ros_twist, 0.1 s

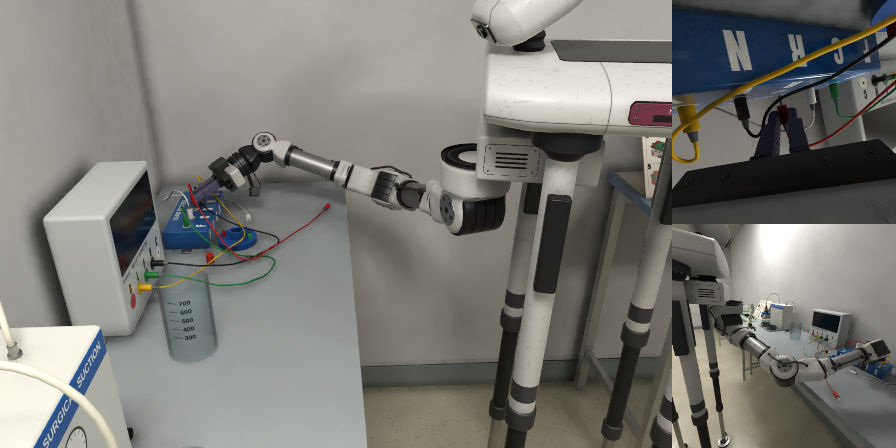R 932 -189 86, 65 65 -40, -71 71 0, 11. Base. Camera 254 1060 688, 21 -87 -45, -97 -23 -2

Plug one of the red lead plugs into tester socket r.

twist: {linear: {x: 0.000, y: -0.001, z: -0.025}, angular: {x: 0.00, y: 0.00, z: 0.00}}
gripper: {position: 0.000}
cmd_vel: {linear: {x: 0.000, y: 0.000}, angular: {z: 0.00}}
